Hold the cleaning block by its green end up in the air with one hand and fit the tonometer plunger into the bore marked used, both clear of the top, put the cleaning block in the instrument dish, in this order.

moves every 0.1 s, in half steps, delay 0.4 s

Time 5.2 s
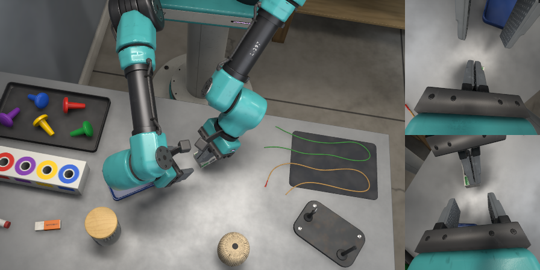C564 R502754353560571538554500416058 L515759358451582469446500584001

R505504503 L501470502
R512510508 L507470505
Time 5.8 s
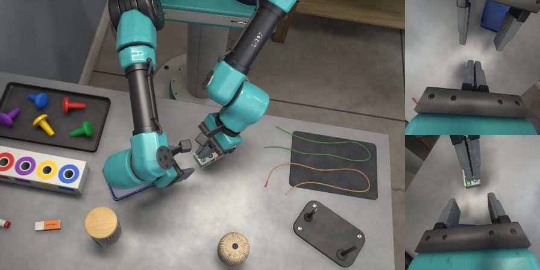C564 R503754353560571538554500416058 L515752358451582469446500584001

R516514510 L522496515
L508500504
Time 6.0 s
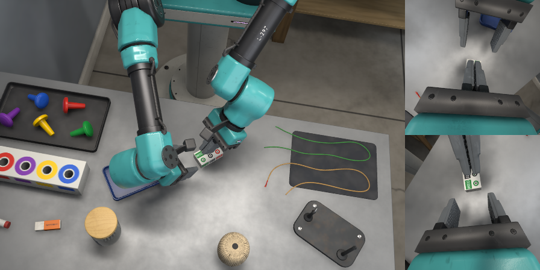C564 R506757355560571538554500416058 L519749360451582469446500584001

R500500500
hold
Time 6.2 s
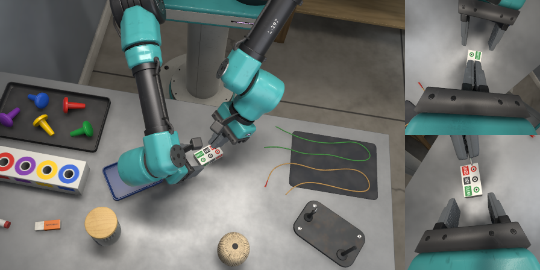C564 R510760357560571538554500416058 L524747364451582469446500584001

R501500502 L500496500
R511504507 L501482502
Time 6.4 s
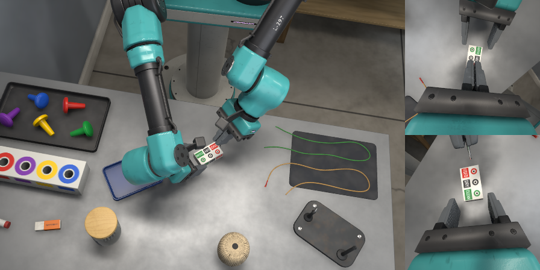C564 R511761358560571538554500416058 L526747365451582469446500584001

R522508511 L502464503
R526510513 L504450502
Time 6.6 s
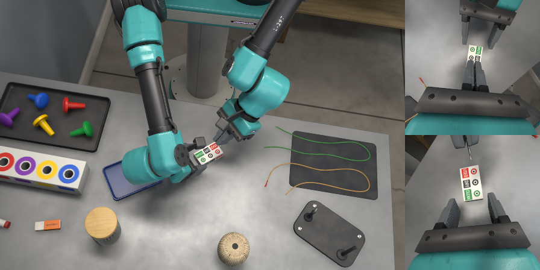C564 R511761358560571538554500416058 L526747365451582469446500584001

R524512514 L504442502
R516510510 L504448502
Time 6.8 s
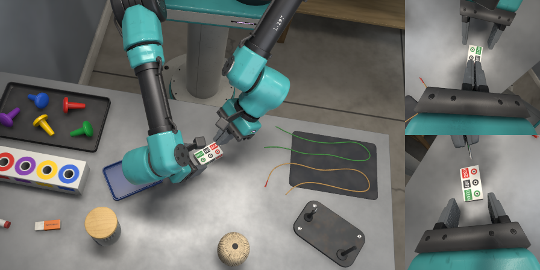C564 R511761359560571538554500416058 L526746365451582469446500584001

R509506505 L502462503
L501480502
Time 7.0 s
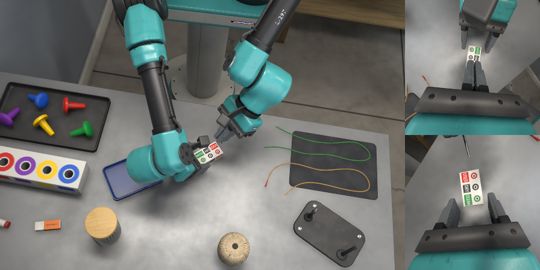C564 R514762360560571538554500416058 L526742365451582469446500584001

hold
R500502500
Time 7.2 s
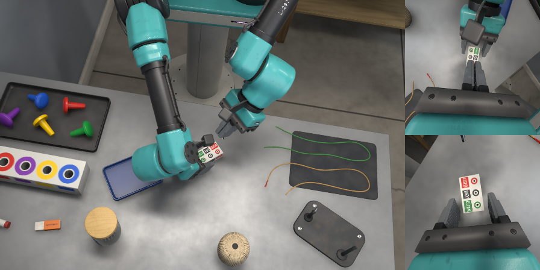C564 R517764361560571538554500416058 L527735365451582469446500584001

R500502500500500500468
hold
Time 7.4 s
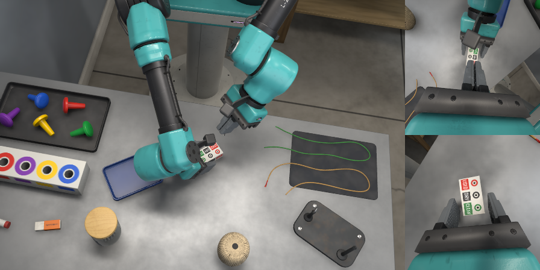C564 R517764362560571538554500416058 L527732366451582469446500584001

hold
hold
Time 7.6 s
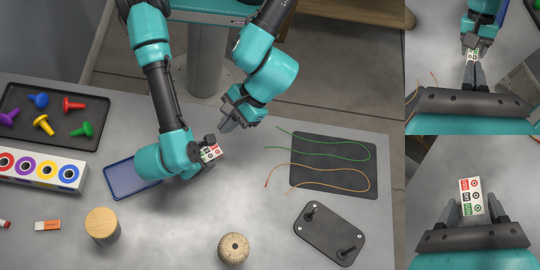C564 R517764362560571538554500416058 L527731365451582469446500584001

hold
hold
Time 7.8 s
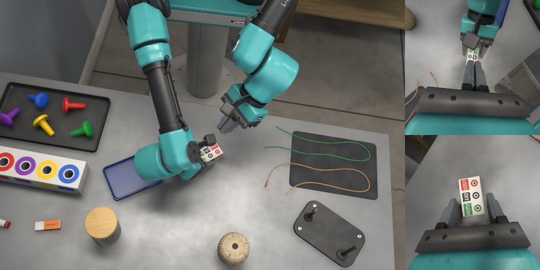C564 R517764362560571538554500416049 L527731365451582469446500584001

hold
hold
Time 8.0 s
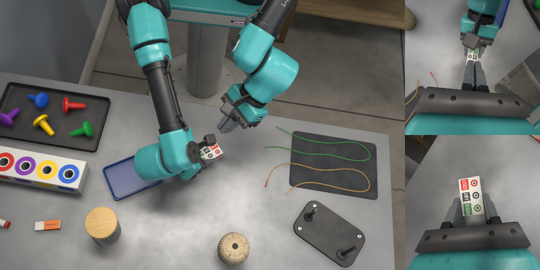C564 R517764362560571538554500416040 L527732365451582469446500584001

R500482500 L497500500
R500460500 L495500497
R500442500 L492500496
R500434500 L491502495
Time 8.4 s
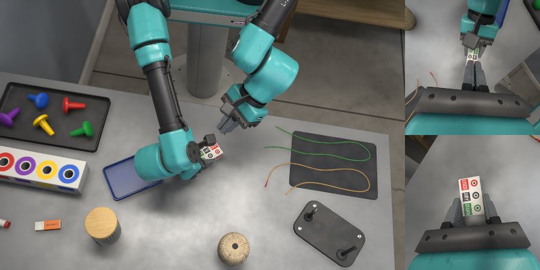C564 R517764362560571538554500416039 L527732365451582469446500584001

R500436500502500499500 L492504493
R500446500 L492508493
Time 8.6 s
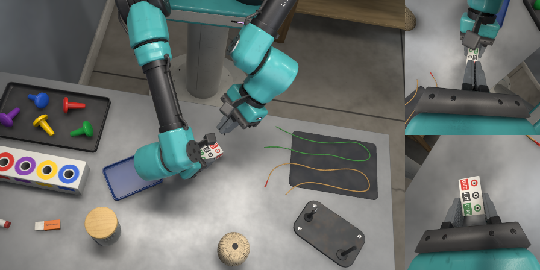C564 R517762362560571538554500416039 L527732365451582469446500584001

R500464500 L496508498
R500478500 L500506500
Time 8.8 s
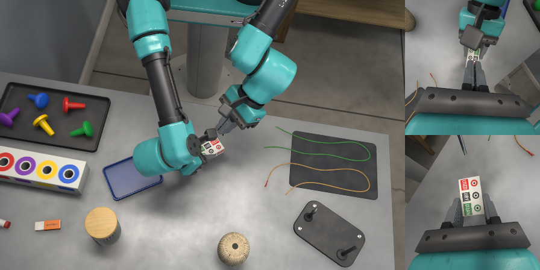C564 R517755362560571538554500416039 L526732365451582469446500584001

hold
R500496500
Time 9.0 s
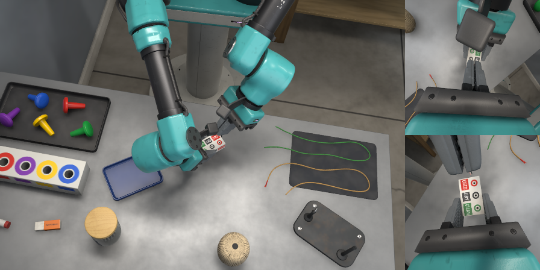C564 R517748362560570538554500416039 L525732364451582469446500584001

hold
hold
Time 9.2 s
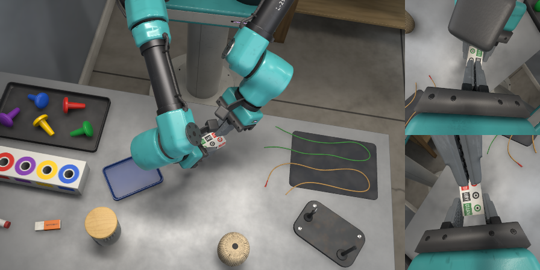C564 R517745362560570538554500416039 L524733364451582469446500584001

L499504498
L499506498
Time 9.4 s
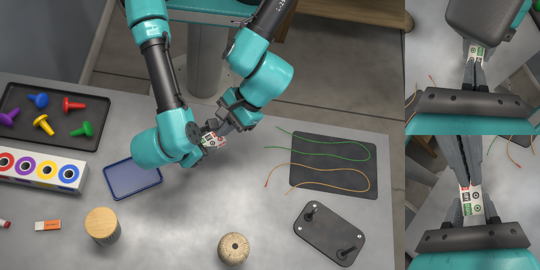C564 R517744362560570538554500416039 L525733364451582469446500584001

L500506500
L500506500
L500508500
